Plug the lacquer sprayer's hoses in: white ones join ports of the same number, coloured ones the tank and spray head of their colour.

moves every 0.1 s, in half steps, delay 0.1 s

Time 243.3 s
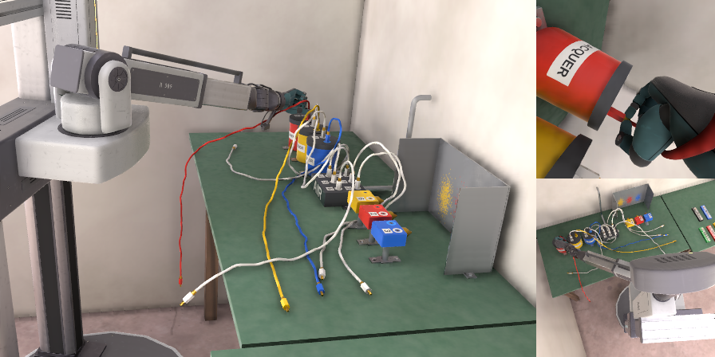C522 R545645758597525503497500600000t517539603i519556602m507535581r492531574l482531566e485622709

hold
hold
hold
hold
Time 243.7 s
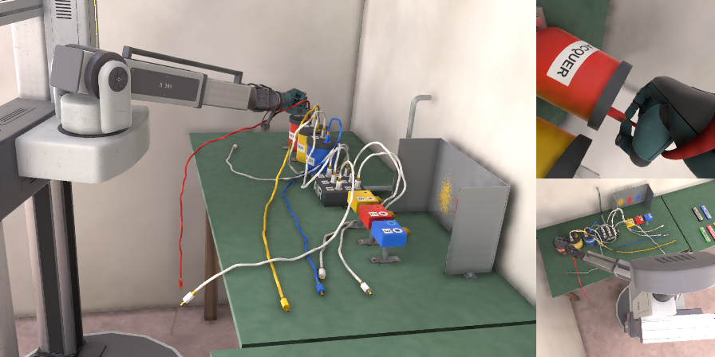C522 R545645758597525503497500600000t517539603i519556602m507535581r492531574l482531566e485622709

hold
hold
hold
hold
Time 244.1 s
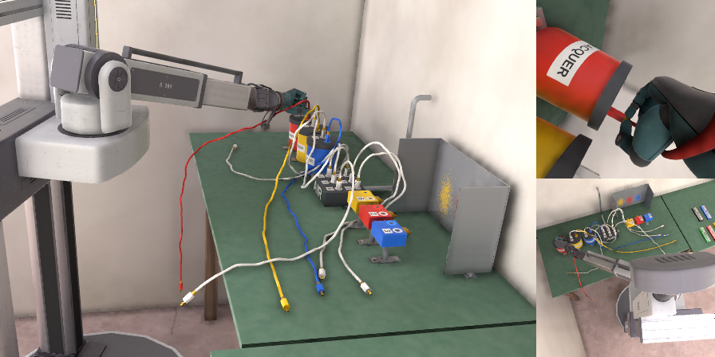C522 R545645758597525503497500600000t517539603i519556602m507535581r492531574l482531566e485622709

hold
hold
hold
hold
